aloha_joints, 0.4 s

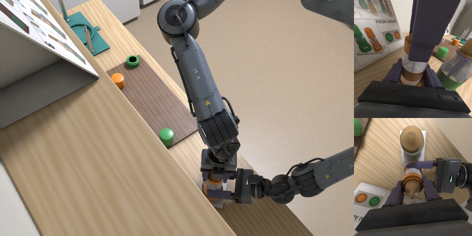R joints 68 25 -93 78 -74 -17 116, 496 -139 132, 0 0 -100, -43 90 0, 49. L joints 35 8 -86 49 4 26 -140, 493 -141 69, 32 -91 -24, -94 -33 -1, 53. Torso joints 678. Base. Camera 977 -1 1197, -47 -27 -84, -50 86 1
[0.619, 0.140, -1.508, 0.860, 0.070, 0.453, -2.446, 0.56, 1.191, 0.433, -1.623, 1.363, -1.286, -0.297, 2.020, 0.53, 0.678, 0.000, 0.000, 0.000]

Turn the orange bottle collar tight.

[0.600, 0.141, -1.492, 0.879, 0.096, 0.411, -2.447, 0.70, 1.184, 0.434, -1.616, 1.366, -1.289, -0.303, 2.064, 0.71, 0.678, 0.000, 0.000, 0.000]
